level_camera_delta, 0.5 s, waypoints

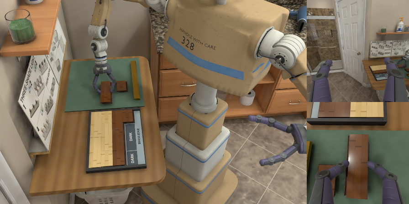R -235 1086 1173, 10 91 -41, -99 6 -11, 43, tips 0 -30 146, 0 30 146. L 294 652 516, -100 7 2, 2 -2 100, 126, tips 0 75 146, 0 -74 147. Base. Camera 1119, 1 71 71, 100 -1 0

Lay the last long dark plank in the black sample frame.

R531462441499500505485t500525492i500464486 L500500500500500500500 B500500500
